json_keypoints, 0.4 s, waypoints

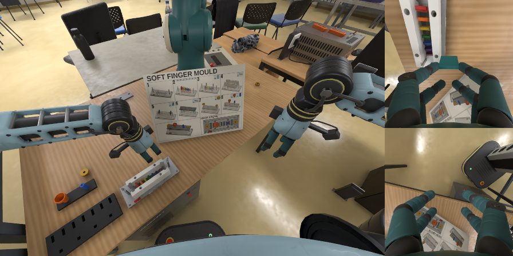R 328 -287 208, 0 0 -100, -72 69 0, 48, tips 19 -32 131, 19 32 131, -19 32 131, -19 -32 131. L 409 107 107, 10 -14 -99, 84 54 1, 30, tips 19 23 131, 19 -23 131, -19 -14 129, -19 14 129. Base. Camera 127 -10 591, 60 -8 -79, -13 -99 0
{"right": {"points": [328.0, -287.2, 327.6, 352.9, -310.8, 207.7, 303.8, -263.8, 207.5], "thumb": [18.6, -32.2, 131.3], "index": [18.6, 31.9, 130.9], "middle": [-18.6, 31.9, 130.9], "ring": [-18.6, -31.9, 130.9]}, "left": {"points": [396.9, 123.6, 225.2, 429.8, 120.4, 107.1, 387.5, 92.9, 106.8], "thumb": [18.6, 23.1, 130.8], "index": [18.6, -23.5, 131.4], "middle": [-18.6, -13.9, 128.6], "ring": [-18.6, 13.7, 128.7]}, "base": [0.0, 0.0, 0.000]}

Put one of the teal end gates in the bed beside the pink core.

{"right": {"points": [328.8, -287.6, 327.6, 353.1, -310.8, 207.5, 303.8, -263.6, 207.8], "thumb": [18.6, -31.8, 131.0], "index": [18.6, 33.1, 131.2], "middle": [-18.6, 33.1, 131.2], "ring": [-18.6, -33.1, 131.2]}, "left": {"points": [366.9, 74.4, 223.1, 392.8, 65.2, 105.0, 362.7, 47.4, 104.9], "thumb": [18.6, 15.1, 128.7], "index": [18.6, -9.5, 127.4], "middle": [-18.6, -11.1, 127.7], "ring": [-18.6, 10.4, 127.7]}, "base": [-0.1, 0.0, 0.001]}
